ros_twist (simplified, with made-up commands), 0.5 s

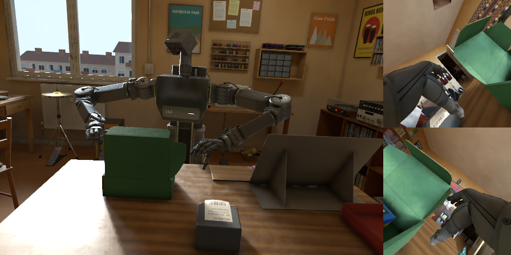R 566 -223 156, 65 34 -68, 60 31 73, 81, tips 13 -10 103, 19 89 104, 4 90 105, -11 90 102, -24 88 86. L 584 155 156, 62 -41 -67, -56 37 -74, 81, tips 13 10 103, 18 -89 104, 3 -90 105, -11 -90 102, -24 -88 86. Base. Camera 1438 226 494, -96 -12 -25, -14 99 6

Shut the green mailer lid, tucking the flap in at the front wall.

right_twist: {linear: {x: 0.082, y: 0.041, z: 0.091}, angular: {x: -0.02, y: 0.06, z: -0.01}}
right_gripper: {position: 0.080}
right_thumb: {thumb_x: 0.000, thumb_y: 0.000, thumb_z: 0.000}
right_index: {index_x: -0.001, index_y: -0.004, index_z: 0.001}
right_middle: {middle_x: 0.000, middle_y: 0.000, middle_z: 0.000}
right_ring: {ring_x: 0.000, ring_y: 0.000, ring_z: 0.000}
right_little: {little_x: 0.000, little_y: 0.000, little_z: 0.000}
left_twist: {linear: {x: 0.077, y: -0.051, z: 0.093}, angular: {x: 0.04, y: 0.05, z: 0.00}}
left_gripper: {position: 0.081}
left_thumb: {thumb_x: 0.000, thumb_y: 0.000, thumb_z: 0.000}
left_index: {index_x: 0.000, index_y: 0.000, index_z: 0.000}
left_middle: {middle_x: 0.000, middle_y: 0.000, middle_z: 0.000}
left_ring: {ring_x: 0.000, ring_y: 0.000, ring_z: 0.000}
left_little: {little_x: 0.000, little_y: 0.000, little_z: 0.000}
cmd_vel: {linear: {x: 0.000, y: 0.000}, angular: {z: 0.000}}
